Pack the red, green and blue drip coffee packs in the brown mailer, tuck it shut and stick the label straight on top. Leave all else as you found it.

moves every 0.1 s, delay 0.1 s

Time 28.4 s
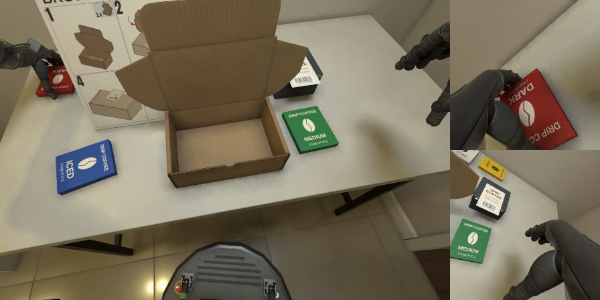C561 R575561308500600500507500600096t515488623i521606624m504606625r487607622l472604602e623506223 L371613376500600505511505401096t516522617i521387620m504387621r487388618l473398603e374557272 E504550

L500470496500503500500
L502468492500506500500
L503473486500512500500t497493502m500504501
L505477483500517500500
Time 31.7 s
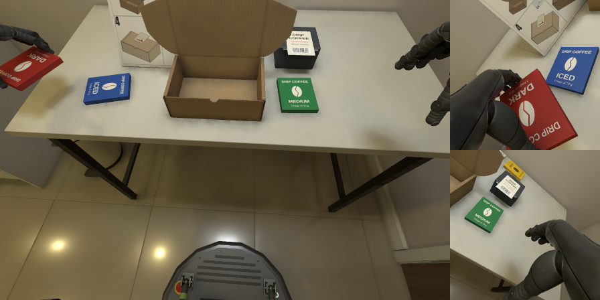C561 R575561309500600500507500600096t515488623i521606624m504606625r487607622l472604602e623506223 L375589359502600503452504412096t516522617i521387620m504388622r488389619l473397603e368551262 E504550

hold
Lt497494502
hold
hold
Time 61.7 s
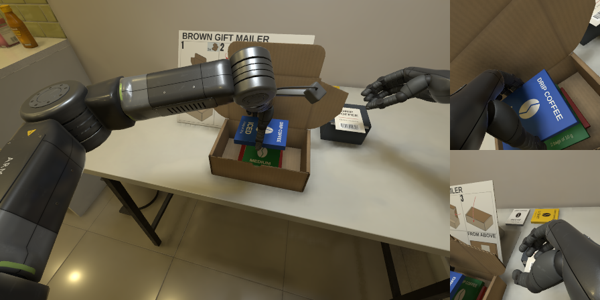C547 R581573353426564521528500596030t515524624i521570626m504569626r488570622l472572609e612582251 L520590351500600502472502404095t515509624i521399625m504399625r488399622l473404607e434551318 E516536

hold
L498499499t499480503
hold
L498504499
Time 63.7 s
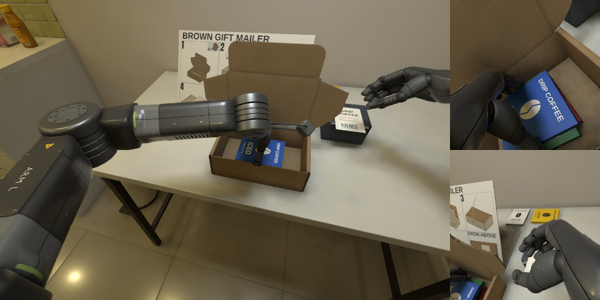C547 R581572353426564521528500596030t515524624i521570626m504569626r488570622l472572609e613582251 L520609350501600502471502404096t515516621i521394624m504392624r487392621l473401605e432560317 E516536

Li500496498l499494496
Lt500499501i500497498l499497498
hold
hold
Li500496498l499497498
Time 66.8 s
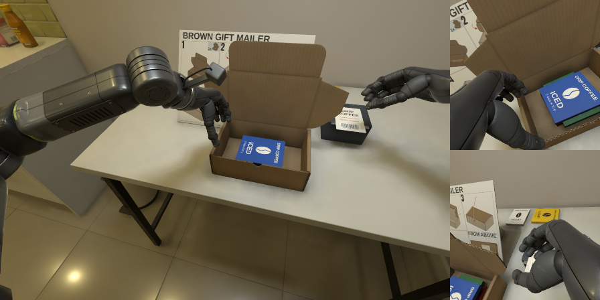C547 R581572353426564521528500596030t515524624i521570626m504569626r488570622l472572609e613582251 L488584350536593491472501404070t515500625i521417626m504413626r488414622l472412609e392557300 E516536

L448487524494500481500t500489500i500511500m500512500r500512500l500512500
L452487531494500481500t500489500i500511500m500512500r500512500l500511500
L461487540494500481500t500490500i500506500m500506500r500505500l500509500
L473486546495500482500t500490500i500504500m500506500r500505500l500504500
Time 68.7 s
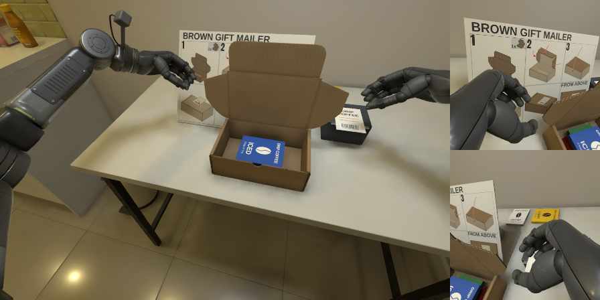C547 R581573353426564521528500596030t515524624i521570626m504569626r488570622l472572609e613582251 L471572385573564478472500404030t515476624i521431626m504431625r488430622l472428610e396562303 E516536

hold
R491498502 L510499497
R481498505 L519498494
R474498507 L526499492
R474498507t500503500i500496500m500497500r500497500l500497500 L526498492t500497500i500504500m500503500r500503500l500503500
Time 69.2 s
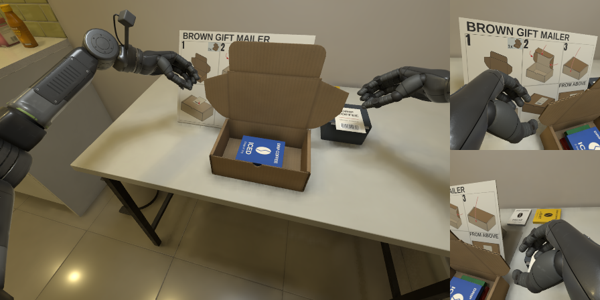C547 R576572355426564521528500596030t515524624i521570626m504569626r488570622l472572609e611582253 L475572384573564478472500404030t515476624i521431626m504431625r488430622l472428610e398562304 E516536

R475498506t500505500i500494500m500495500r500495500l500495500e493499509 L526499491t500495500i500506500m500505500r500505500l500505500
R477499505t500505500i500494500m500495500l500495500 L524498492i500506500m500505500r500505500l500505500e506497504
R481499503t500505500i500494500m500494500r500495500l500495500 L520498493t500496500i500506500m500505500r500505500l500506500
R484499502t500505500i500494500m500494500r500495500l500495500 L516497494t500496500i500506500m500505500r500505500l500506500
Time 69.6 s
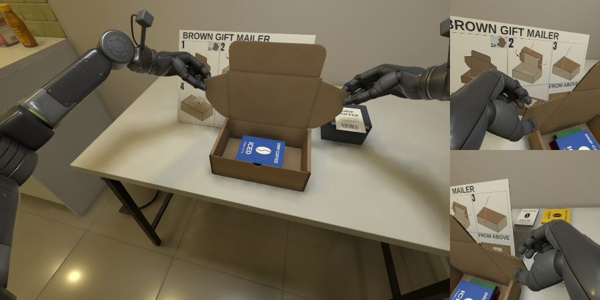C547 R567572357427564521528500596020t515529624i521564626m504564626r488566622l472567609e608582256 L485572381573564479472500404020t515471624i521436626m504435625r488435622l472433610e400561305 E516536

R491499501t500504500i500494500m500494500r500495500l500494500 L509500496t500496500i500506500m500505500r500505500l501506500
Rt500505500i500494500m500494500r500495500l500494500 L504499498t500496500i500506500m500505500r500505500l501506500
Rt500505500i500494500m500494500r500495500l501494500 Lt499496500i500506500m500505500r500505500l500506500
Rt500505500i500493500m500494500r500495500l501494500 Lt499496500i500507500m500505500r500505500l500506500
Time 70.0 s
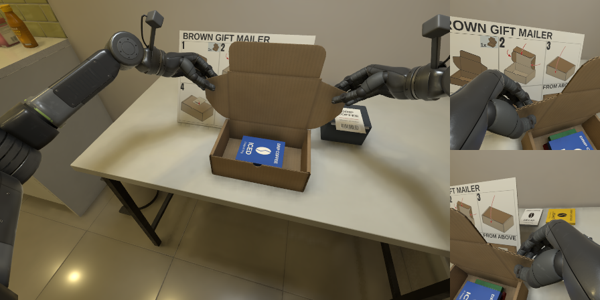C547 R564572358427564521528500596009t515533625i521557626m504558626r488560622l472561609e607582257 L488572380573564478472500404011t516467624i521443626m504441625r488440622l473439610e400561305 E516536

Rt500505500m500495500r500495500l500494500 Lt500496500m500505500r500505500l500506500
Rt500505500r500495500 Lt500495500m500505500r500505500
Rt500504499i499496499m500499499r500492500l500493500 Lt500495500m500504500r500504500
Rt501508497i499495498m500498498r500493500 Lt500497499i500505498m500500499r500507500l500505499
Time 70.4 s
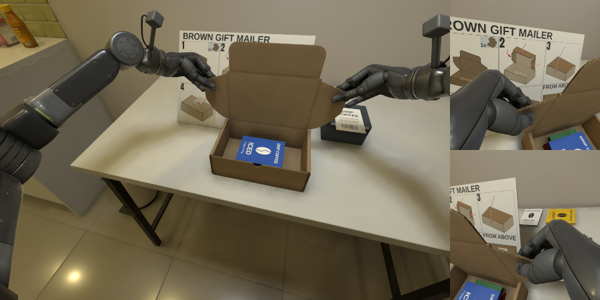C547 R564572358426564521528500596001t515537625i521552626m504552626r488554622l472554609e607582257 L488572380573564479472500404001t515463625i521448626m504447626r488446622l472446610e400561305 E516536

Rt501512495i499493497m500497498r500498499 Lt501493497i499508497m500501498
Rt501513495r500498499 Lt501489495i499509496m500502498r500502499
Rt501514495i500493498m500497499r500498499 Lt501487495i499508497r500503499l500501500
Rr500498499
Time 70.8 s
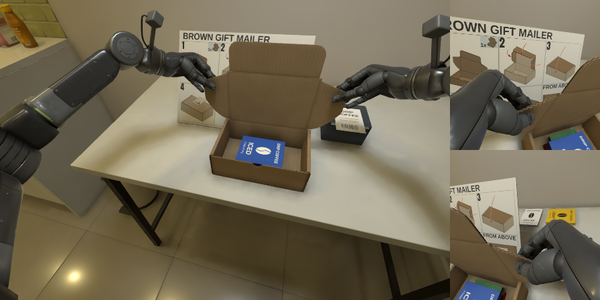C547 R564572358427564521528500596000t515538624i521551626m504552625r487551622l472549609e607582257 L488572380573564479472500404000t515463624i521449626m504448624r487451623l472451609e400561305 E516536

R500499497500503500500r501497499 L500498497500497500500t501488496r501502499
R499499495500507500500 L500499495500493500500r501503499
R497499493500512500500 L499499493500488500500t501489496
R496499491500515500500 L499499491500484500500
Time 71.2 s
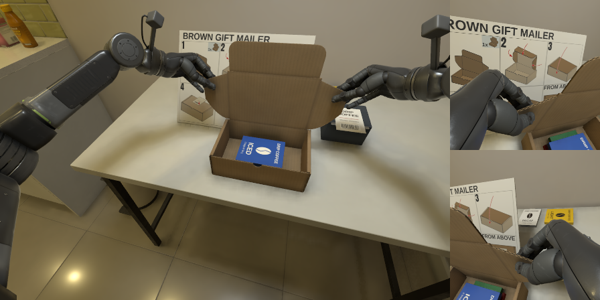C547 R564572358428565526534500594000t515538624i522551626m504551625r487551622l472548609e608583256 L488572380574565483477500403000t515463624i522449626m504449624r487450623l472451609e397560303 E516536

R496499491500518500500 L500499490499482500500
R495499491500519500500 L501499489499481500500
R494499491500519501500 L502499489500481500500
R493499491500519501500 L502499489500481500500i499506498r501505498
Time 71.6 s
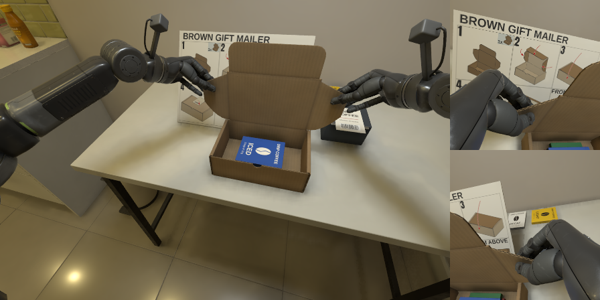C547 R563572355436565542555500584000t515537624i522550626m504552625r487552623l472548609e609585254 L487572377576565501501500400000t515463624i521450625m504449624r487449623l472451609e392558300 E516536

R492499492500519501500 L503499489500481499500e498496499
R491499492500519500500t501513496i499494498r501495497 L504499489499481499500
R490499493500519500500 L505499489499480500500
R490499494500520500500e485499515 L506499489500480500500
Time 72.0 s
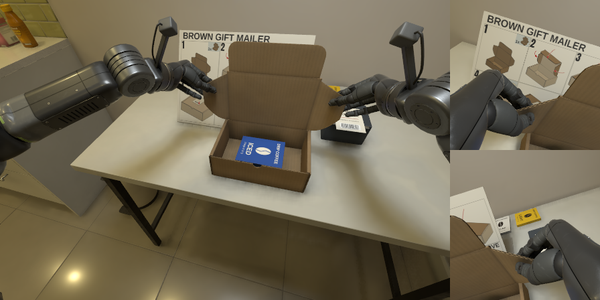C547 R561572353447564555572500569000t515537624i522550626m504552625r487552623l472548609e607586256 L487572375574564518523500403000t515463624i521450626m504448624r487449623l472451609e392556300 E516536

R490499494500520501500 L507499490500480500500
R489499494500519501500r500497498 L508499490500481500500
R486500494499519500500 L510500488499481500500
R481500493499519500500 L514500484500481500500r501505497
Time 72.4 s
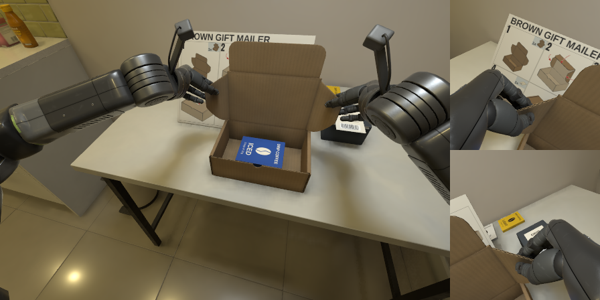C547 R559572351463564568588500548000t515538624i522551626m504552625r487551622l472548609e601587261 L488572372567564537548501412000t515463624i521450626m504449624r487450623l472451609e397557303 E516536

R475502491500517500500 L518502479501483499500
R470505489502513500500 L521505474501487499500e531501517
R472511484503508499500i498491497m500498499r500501501 L516511471502492499500i499509497r500501500e521504511
R479517478503503499500e492512498 L507517470503497500500e507508503
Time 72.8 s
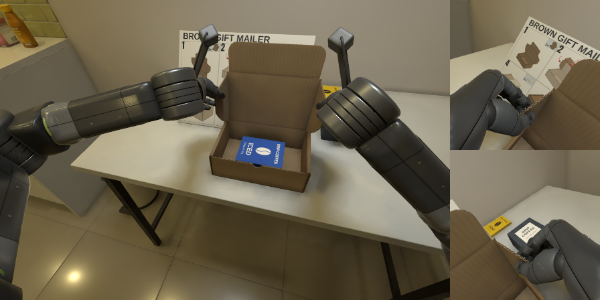C547 R551573348481563576597499525000t516538624i522554627m504551625r487549620l472548609e589588270 L493573365557562554568501427000t517463624i522445627m504449624r488455620l472451609e408557310 E516536

R485524474503500499500e501517490 L500524470504500500500t498490497e496514497
R489528475503498499500e506520485 L498529473503502499500e492517494
R491532478503498499500t499511497r500499500e506523483 L497533477503502499500e492519494
R494534482503498499500e507522481 L497534481503502499500e492519493
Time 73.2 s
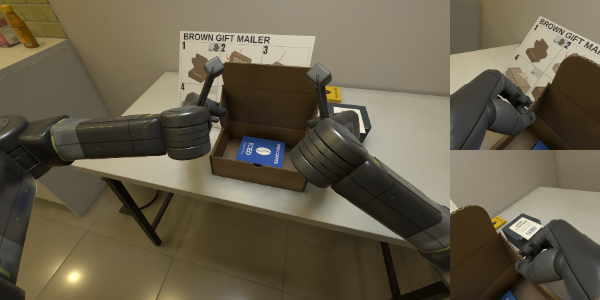C546 R547579340484558580598496522001t516539624i521556627m504552625r487550621l472548609e590592267 L492579356556558559570504429001t516463624i522444627m504449624r487454621l472451609e406561310 E516536

R496532484503498499500e507519481 L496533484503502500500e493518493
R499527487503498499500e508515482 L496528488502502500500e493515493
R500518491502498499500 L497519492501501500500
R500509495 L499510496
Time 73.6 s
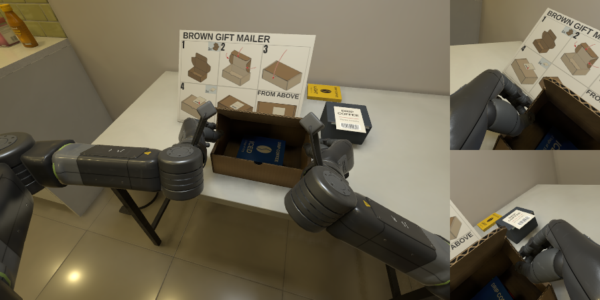C547 R546591333485554583597493522001t515538625i521556627m504551625r487549621l472548609e593600258 L490591349558554561570507428001t515463624i522445627m504449624r487454621l472451609e402569306 E516536

Rt500512495m500499500r500499500 L500504498500501501500
hold
hold
L500499499500500500500
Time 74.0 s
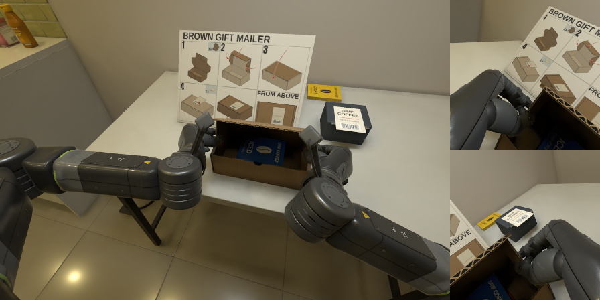C547 R546593333485553583597493523001t515537625i521555627m504551625r487549621l472548609e593601258 L489592349558553562569507428001t515464624i522445627m504449624r487454621l472451609e402569306 E516536

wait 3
Lt500491497i499509497
Lt500497499i500504499
Lt500501500i500499500
L501499499i500498500m500498500r500498500l500498500
Lt500501500i500497500m500497500r500497500l500497500
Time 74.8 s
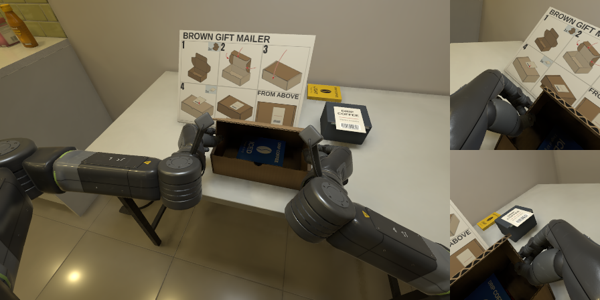C547 R546592332485554583597493523001t516537624i520554627m504551625r487548621l472548609e593601258 L489592349558553562570507429003t516466625i522446627m504449624r487454621l472451609e402569306 E516536

Lt500502500i500494501m500496500r500496500l500496500
Lt500505500i500493500m500494501r500494500l500495500
Rt498513496i500488496m500501501 Lt500506500i500488499m500492501r500489501l500488500
Lt500503500i499491498m500493501r500491500l500490500
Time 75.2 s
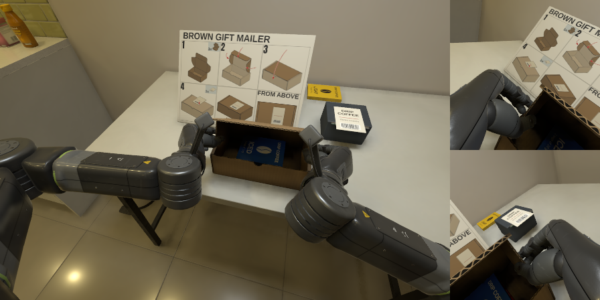C547 R546592332484554583597493523001t515537625i521554627m504551625r487548621l472548609e593601258 L489592349558553562569507428014t515470625i521440627m504442624r487447621l472444609e402569306 E516536

Rm500497498 Lt500499500i500495499m500495501r500492500
L500498498i500500499r500494500l500495500
L498495492499500501500t500504500i500496500m500493501r500490500l500491500
L494490484t500506500m500493500r500491500
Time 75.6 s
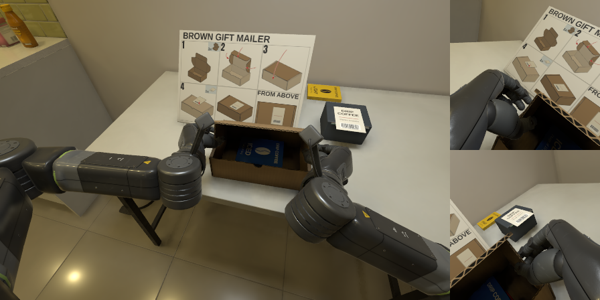C547 R546592332484554583597493523000t515536625i522554627m504549624r487548621l472548609e593601258 L489592348558553562569507428019t515470625i521435625m504437626r487437621l472434609e402569305 E516536

Rm501500500 L490487481l500494500
L485485483
L477487491500501500500e474487484
L469488500499502500500m500499500
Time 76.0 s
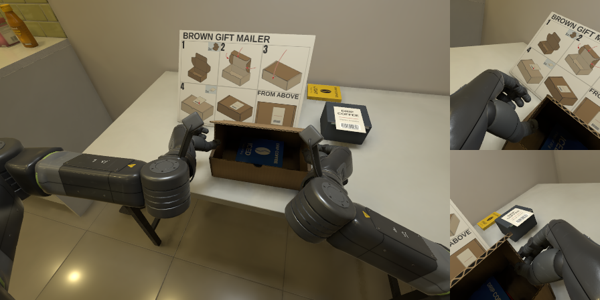C547 R546592332484554583597493523000t515536625i522554627m505550624r487548621l472548609e593601258 L483587342558554561569507428030t515476625i521431626m504431625r487430621l472428609e396566302 E516536

L472486513496506499500t500506500i500494500m500494500r500494500l500494500
L481483523492511498500t500511500i500488500m500488500r500488500l500489500
L491479532490515497500t500516500i500484500m500485500r500487501l500484500
L498477534489517497500t500518500i500483500m500484500r500484501l501486499
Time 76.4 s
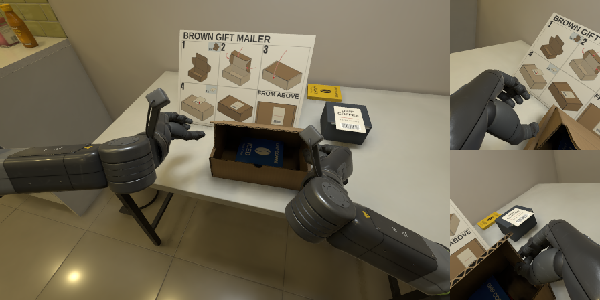C547 R546592332484554583597493523000t515536625i522554627m505550624r487548621l472548609e594601258 L475582350566558548560499420050t515485625i521420626m504420625r487420621l472417609e383559291 E516536

L504477535489517497500t500516500i500485500m500485500r500485500l501489498
L508479534489517496500r500488499
L514483532489518496500l500496499e512490513
L521486529489518496500r500498500l500497499e519491520
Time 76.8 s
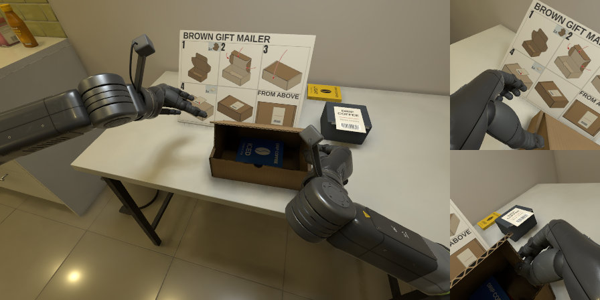C547 R546592332484554583597493523000t515536625i522554627m505550624r487548621l472548609e594601258 L477575361576560526542485411080t515501625i521405626m504406625r487405621l473407607e382556290 E516536

L528491526489518497500m500499500l499497499e526493526
L535496522489517497500
L540501518489517496500
L545505513489517496500
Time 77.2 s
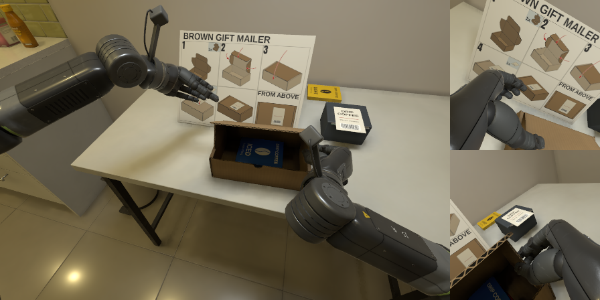C547 R546593332484554583597493523000t515536625i522554627m505550624r487548621l472548609e594601258 L491573371582557494516468407081t515502625i521405626m504405625r487404622l472403606e395554302 E516536

L548510509489517496500
L551514506490517497500
L552516503490517497500
Rt499514496m499500501 L553518501489517497500
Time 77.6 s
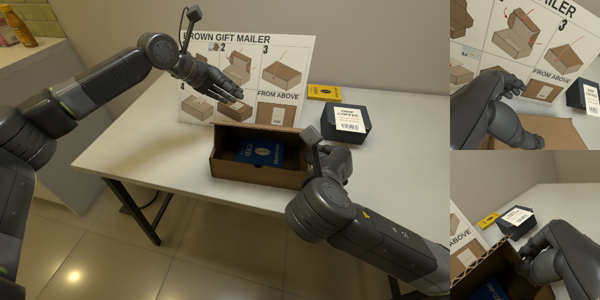C547 R546593332484554583597493523000t515536625i522554627m505550624r487548621l472548609e594601258 L510578373580551467493454412081t515501625i521405626m504405625r487404622l472403606e413558312 E516536

L552519499489517496500e562511518
L549520498490515497500
L535522494493511498500
L520523490496507499500
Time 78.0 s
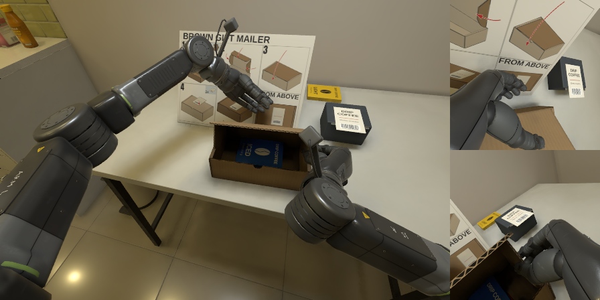C547 R545593332484554583597493523000t515536625i522554627m504550626r487548621l472548609e593601258 L528586371572541444473443422081t515501625i521405626m504405625r487404622l472403606e436562317 E516536

L506521489498503499500
L500516489
L498509492
L498503495
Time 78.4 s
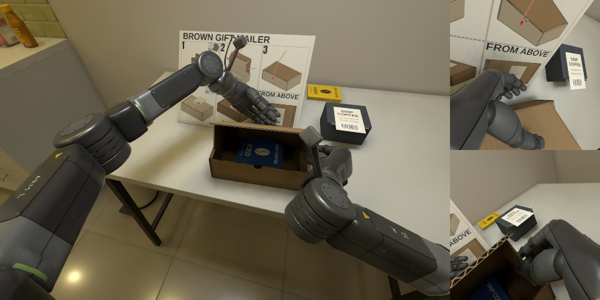C547 R545593332484554583597493523000t515537625i522554627m504550626r487549621l472548609e593601258 L529593367571539442470442424081t515501625i521405626m504405625r487404622l472403606e435567317 E516536

hold
L500499499
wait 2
L498499497500498500500
Rt499511496i499491497m500500499 L495498495500497500500
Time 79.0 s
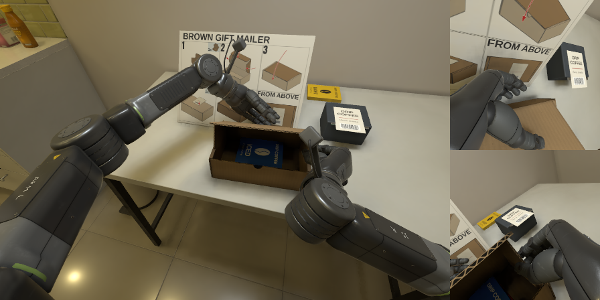C547 R545593332484554583597493523000t515537625i522554627m504550626r487549621l472548609e593601258 L529593367571539442470442424081t515501625i521405626m504405625r487404622l472403606e434567317 E516536

Rt500504499i499497499m500500499 L492498494501496500500
R500501498t500499500i500501500m500501500r500501500l500501500 L493498494501496500500
R499496491t500499500i500501500m500502501r500502500l500502500
R498490483t500498500i500501500m500503501r500503500l500503500
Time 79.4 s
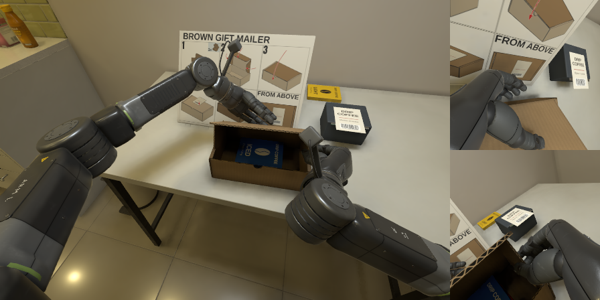C547 R545593331484554583597493523003t516535625i522556627m504551625r487549621l472549609e593601258 L526593365574540446475442422081t515501625i521405626m504405625r487404622l472403606e428568316 E516536

R500484478t500498500i500502500m500503500r500503500l500503500
R505484478t499495500i500509501m500507500r500507500l500507500e492517492 L500498498
R518487480t499490499i499511499m500510500r500513500l499514500e499521482
R528492484499499499500t499503499i499501499m500497500r500502501l500504500e513513477
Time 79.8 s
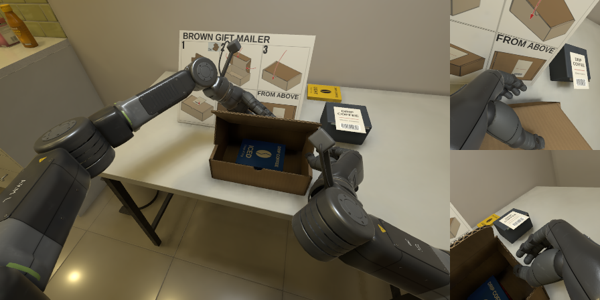C547 R547587323483554582597493524016t515530625i522563627m504558625r487557621l472557609e592605255 L526592365574540446475442422081t515501625i521405626m504405625r487404622l472403606e428567316 E516536

R529494492496495496500t499505499i499487498m500494500r500496500l500496500e526495480
R522496500493491493500t500504500i500491499m500494500r500495500l501494500
R514497506491488491500i500491499m501496500r500494500l501495500
R510497508490487490500t501505499i500497498m501498499
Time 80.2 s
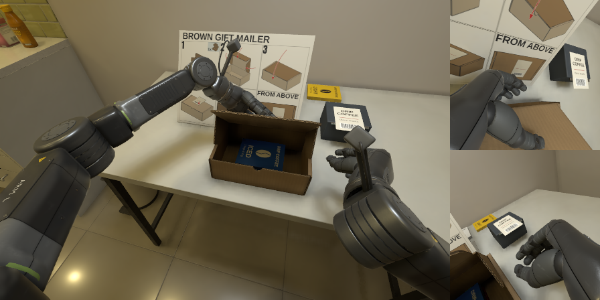C547 R556586322480562576593488534006t515533625i521554626m504553626r487554622l472554610e601602249 L526592365574540446475442422081t515501625i521405626m504405625r487404622l472403606e428567316 E516536

R506496506489486490500t501510497i500495498m500497498r500497500
R503494502489486490500t500506500i500498500m500499500
R498493497489486490500t499503501
R493491493489486490500m500500501
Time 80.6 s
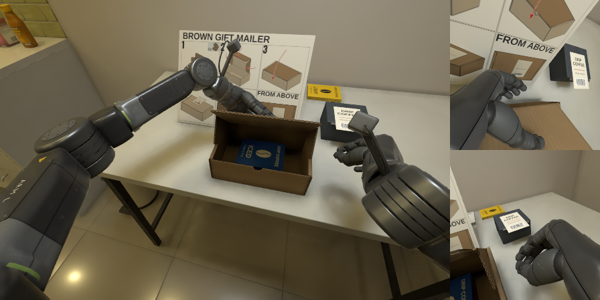C547 R557585323477574563585483551000t515539624i521551626m504550625r487551622l473553610e605597248 L526592365574540446475442422081t515501625i521405626m504405625r487404622l472403606e428567316 E516536

R487489488489486490500t500505500e503480514
R481486483489486490500t501505499i500497499m500499499e500476519
R473483478488485490500t501507497i499496498m500498499e499465525
R466480476488485490500t501505498m500499499e497451530
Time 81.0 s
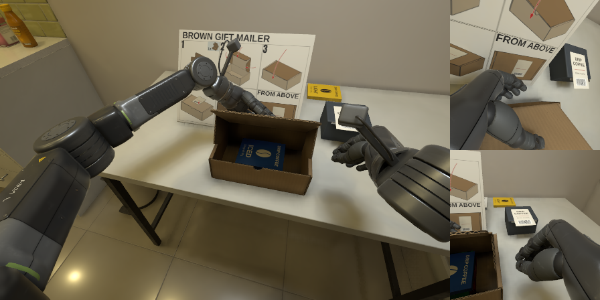C547 R552581318477585547571482568000t515541625i521551626m504550625r487551622l473553610e607589253 L526592365574540446475442422081t515501625i521405626m504405625r487404622l472403606e427567316 E516536

R460477476489486490500t500503499i499497499e495432532
R455475477489486490500t501504499i500497499e490421532
R453473483488486490500t501504499e480421530
R453474491488485490500e471428525
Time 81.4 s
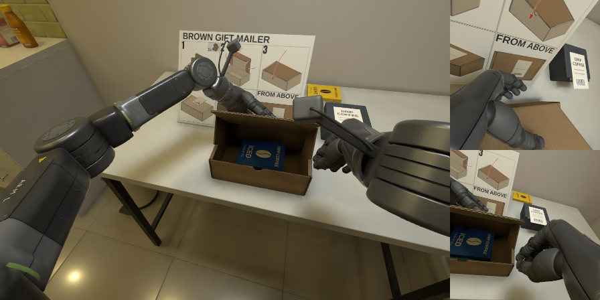C547 R536574309482594529554484583000t515541624i521551626m504550625r487551622l473553610e605566265 L526592365574540446475442422081t515501625i521405626m504405625r487404622l472403606e428567316 E516536

R455474502488485490500e467436519
R459476511488486490500e468441512
R465479518489486491500e469451507
R471482522490487492500e473456502
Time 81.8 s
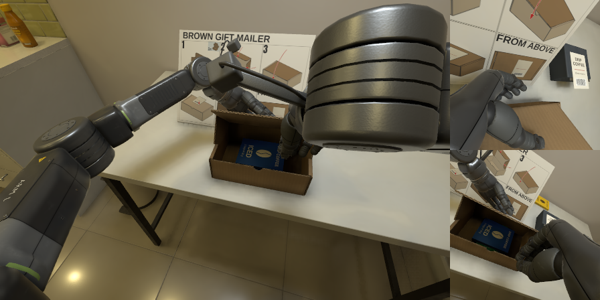C547 R520564310492599511535493593000t515541624i521551626m504550625r487551622l473553610e593540274 L526592365574540446475442422081t515501625i521405626m504405625r487404622l472403606e428567315 E516536

R478486521493490494500e478466500
R485490516495493496500e483475498
R493494509498496498500e492486498
hold
